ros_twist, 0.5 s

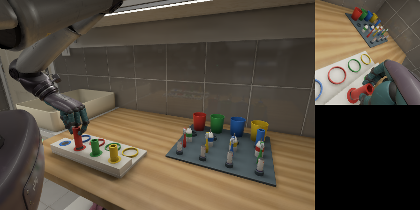R 226 373 101, 3 -5 -100, 84 -54 5, 16, tips 15 30 124, 20 61 125, 4 61 126, -10 40 66, -21 39 59. Base. Camera 196 -241 351, 46 84 -29, 87 -49 -3

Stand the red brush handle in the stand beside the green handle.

twist: {linear: {x: -0.001, y: 0.001, z: -0.047}, angular: {x: 0.00, y: 0.00, z: 0.00}}
gripper: {position: 0.001}
thumb: {thumb_x: 0.000, thumb_y: 0.000, thumb_z: 0.000}
index: {index_x: 0.000, index_y: 0.000, index_z: 0.000}
middle: {middle_x: 0.000, middle_y: 0.000, middle_z: 0.000}
ring: {ring_x: 0.000, ring_y: 0.000, ring_z: 0.000}
little: {little_x: 0.000, little_y: 0.000, little_z: 0.000}
cmd_vel: {linear: {x: 0.000, y: 0.000}, angular: {z: 0.000}}
